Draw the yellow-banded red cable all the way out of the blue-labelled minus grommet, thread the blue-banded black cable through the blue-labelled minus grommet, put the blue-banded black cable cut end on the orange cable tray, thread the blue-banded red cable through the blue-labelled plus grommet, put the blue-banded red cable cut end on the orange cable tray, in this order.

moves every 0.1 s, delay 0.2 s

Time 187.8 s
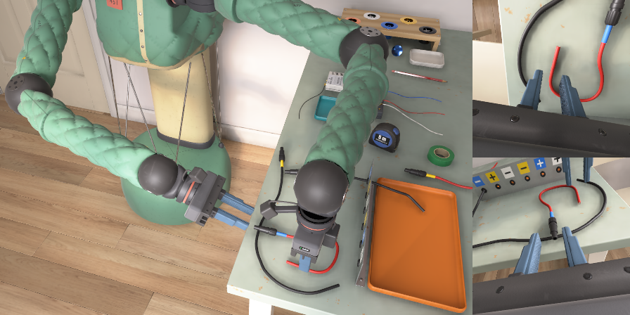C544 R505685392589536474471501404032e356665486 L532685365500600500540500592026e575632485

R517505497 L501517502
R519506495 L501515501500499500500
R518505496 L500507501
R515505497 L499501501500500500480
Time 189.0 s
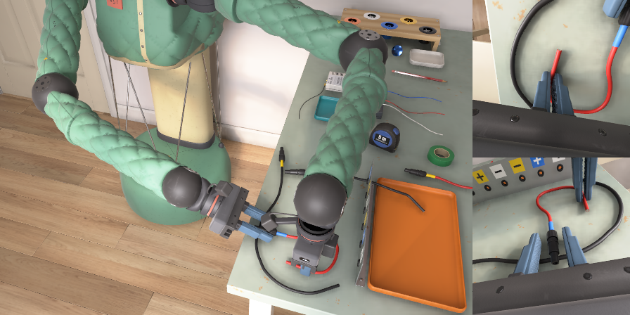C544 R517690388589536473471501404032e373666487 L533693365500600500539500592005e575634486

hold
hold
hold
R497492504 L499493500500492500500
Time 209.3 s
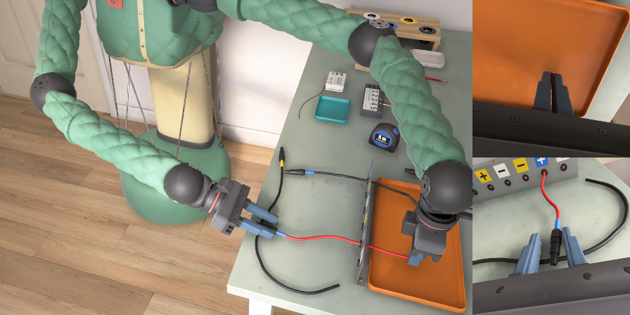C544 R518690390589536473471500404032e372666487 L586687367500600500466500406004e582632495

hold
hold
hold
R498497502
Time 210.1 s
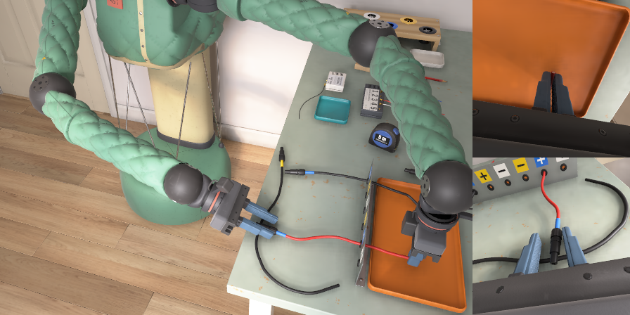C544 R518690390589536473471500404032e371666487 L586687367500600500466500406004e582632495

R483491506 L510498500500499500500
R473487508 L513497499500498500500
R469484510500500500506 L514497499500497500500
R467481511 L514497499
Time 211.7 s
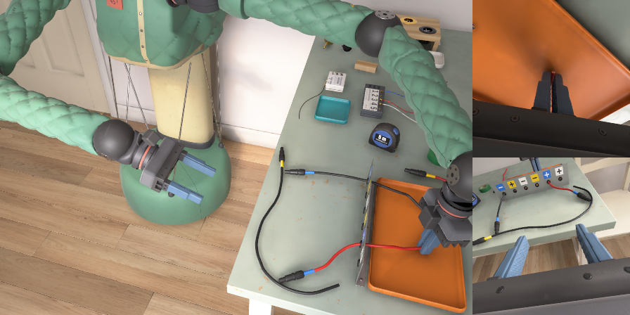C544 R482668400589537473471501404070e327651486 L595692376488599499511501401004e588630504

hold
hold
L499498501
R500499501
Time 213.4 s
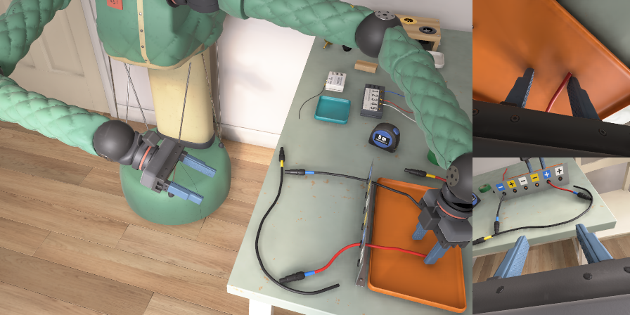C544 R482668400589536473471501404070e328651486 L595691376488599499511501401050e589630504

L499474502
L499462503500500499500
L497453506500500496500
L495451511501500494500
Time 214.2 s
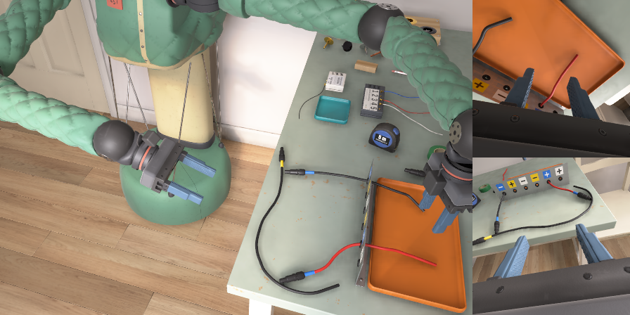C544 R482668400589536473471501404070e328652486 L593665382497600500511500401056e592626510

R500498501 L479492533501500500503
L484496524
L490497514
L496498507
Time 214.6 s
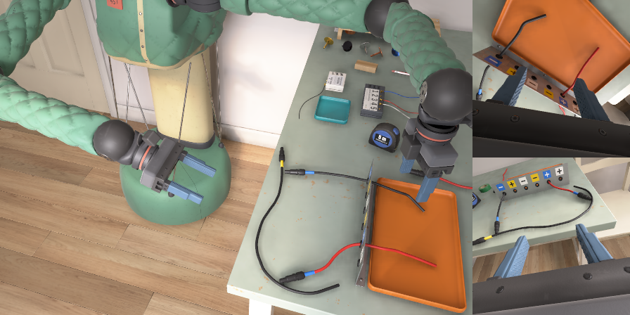C544 R482668400589536473471500404070e328652486 L584659396500600500511500401069e597624521

R499498501
hold
hold
L501503506500505501494
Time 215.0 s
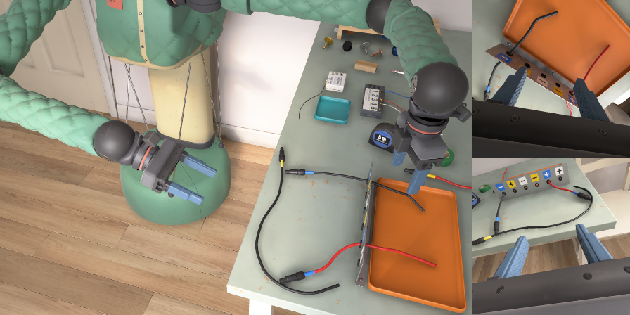C544 R482668400589536473471501404070e328652486 L583659398500600501512501401069e598624523

R499498502 L503510511500509502478
L507518518500514504500
R500498502 L509524523500519505477
L511528528500523506500
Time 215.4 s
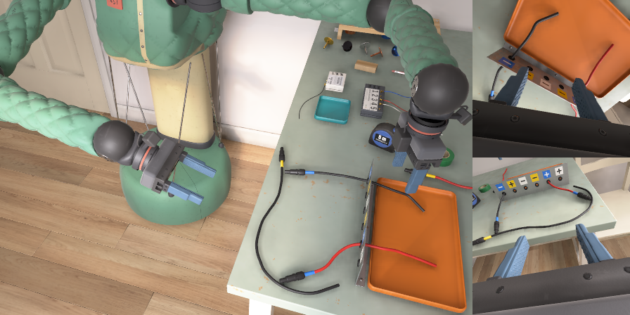C544 R482668400589536473471501404070e328652486 L584662401498600501503501400048e600623527

L510528527500523506493
R499498501 L508528523501518505500
L503525515501512503500
L500521509501507501500
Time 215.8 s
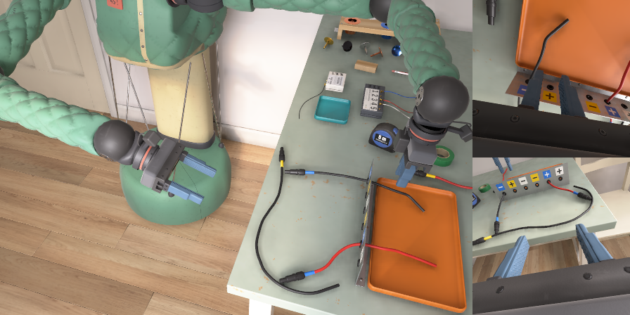C544 R482668401589536473471500404070e328652486 L589675411490599503471500404025e603621537

R499498501 L498518505
L498515502
L498511502499500500475
R500498502 L498505502
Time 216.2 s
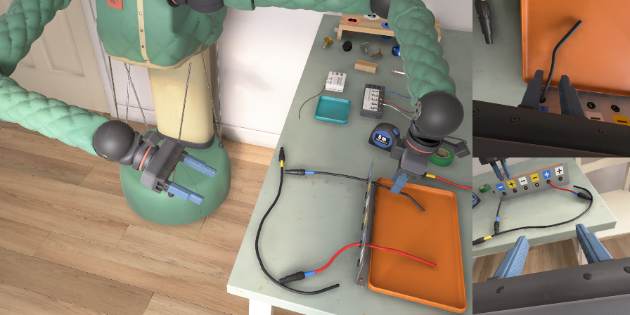C544 R482668400589536473471501404070e328652486 L589686414489599506462501407025e603620538

hold
hold
hold
hold
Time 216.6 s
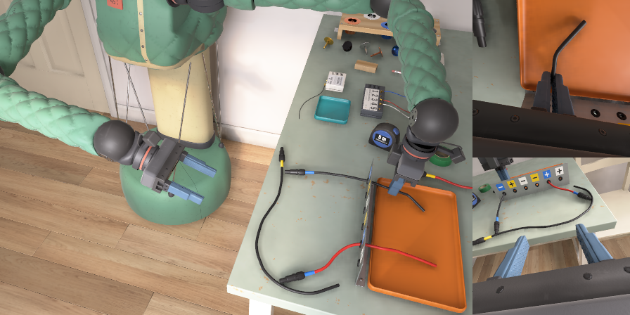C544 R483668400589536473471501404070e328652486 L589687415489599505462500407005e603620539

hold
L500498501
hold
hold
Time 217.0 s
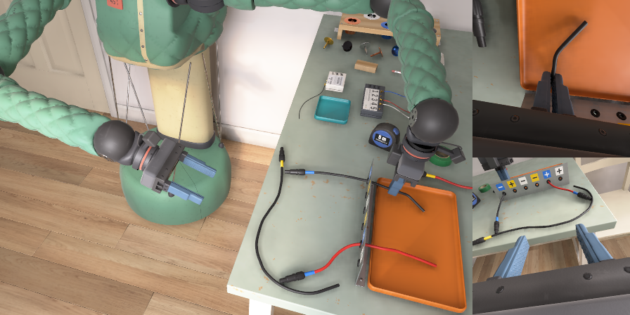C544 R482668400589536473471501404070e328652486 L589687415489599505462500407005e603620539

L499497501501500503500
L499496501502500506500
L499495501503500507500
L499495501503500507500
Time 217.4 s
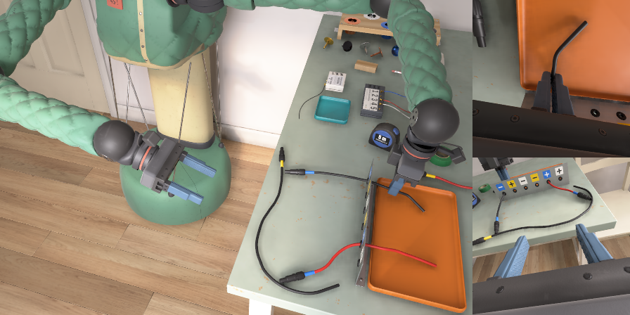C544 R482668400589536473471501404070e328652486 L588687414485599506462500407005e603620538

L499495501503500507500
L500495501502500507500
L500495501
L500496501501499502500
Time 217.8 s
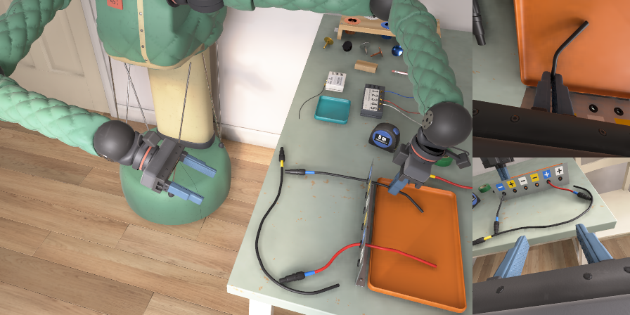C544 R482668400589536473471501404070e328652486 L588686414476596511462501407005e602621536

hold
L500497501500500500500
hold
hold
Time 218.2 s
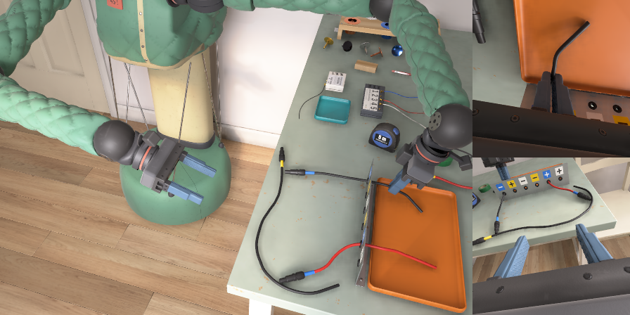C544 R482668400589536473471501404070e328652486 L588686414472595512463500407005e602621535

hold
L501498501500500500519
hold
hold
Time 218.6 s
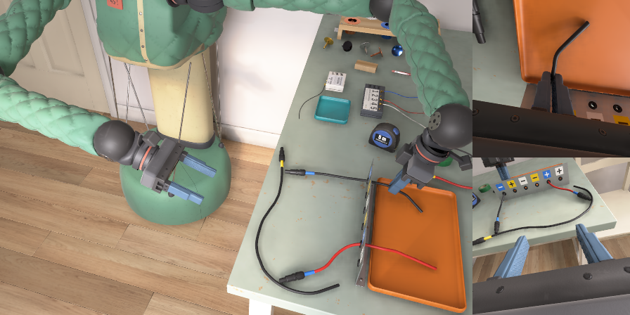C544 R482668400589536473471501404070e328652486 L588686414473595512462500407005e602621535

hold
L499497502
L501491501
L504482500500500499504
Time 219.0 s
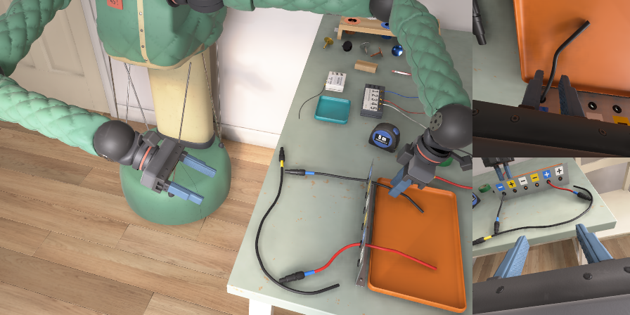C544 R483668400589537473471501404070e328652486 L589686414472595512462500407024e602621535

L505471497499500498500
L503462494499500497517
L496457489497500494500
L487457484496500489518
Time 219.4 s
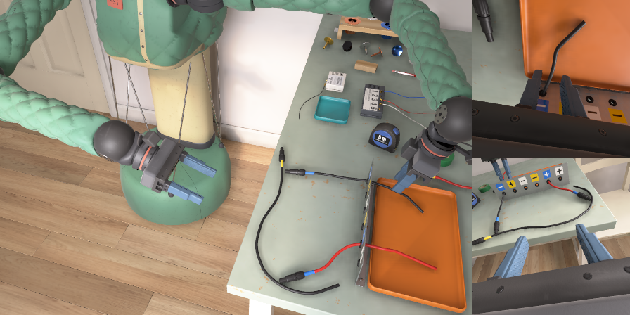C544 R482668400589536473471501404070e328652486 L590675413475596511462501407045e602621535

L480459482495500486500
R499498501 L479462482494500486507
L482468485495500488500
L488479490497500492500
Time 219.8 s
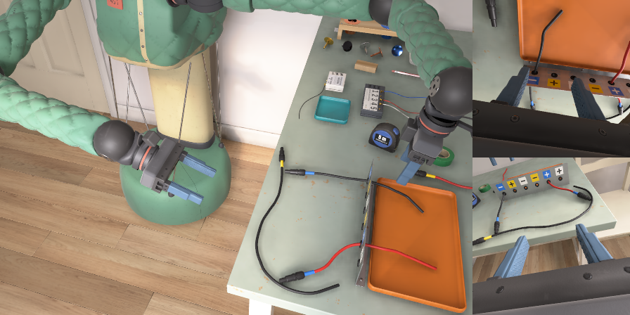C544 R482668400589536473471501404070e328652486 L585660406490599505462501407070e600622529

L493488495498500496500
R500498502
hold
hold
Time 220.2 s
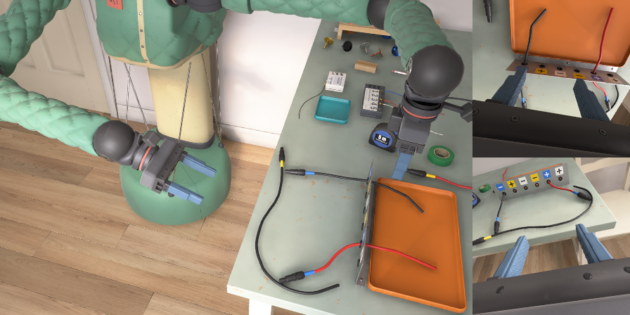C544 R483668400589536473471501404070e328652486 L580653402500600500463500407070e599622525

hold
hold
hold
hold
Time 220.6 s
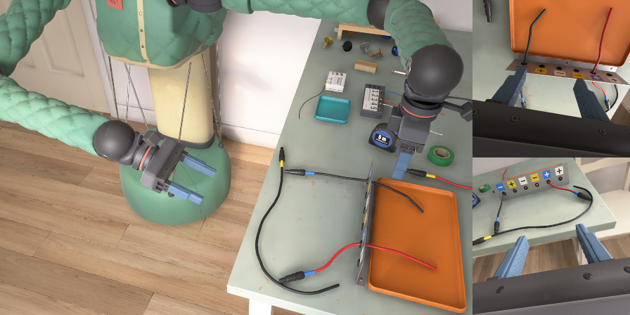C544 R482668400589536473471501404070e328652486 L580653402500600500462500407070e599622525

hold
hold
hold
hold
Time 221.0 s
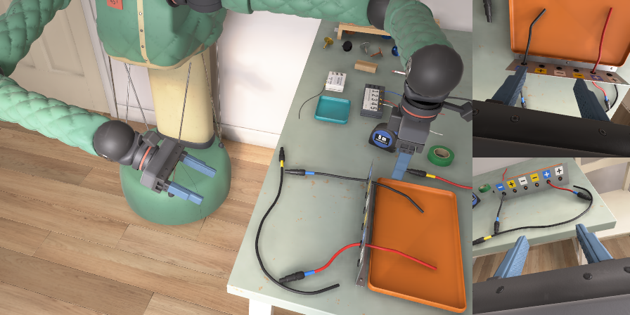C544 R482668400589536473471501404070e328652486 L580653402500600500462500407070e599622525

done
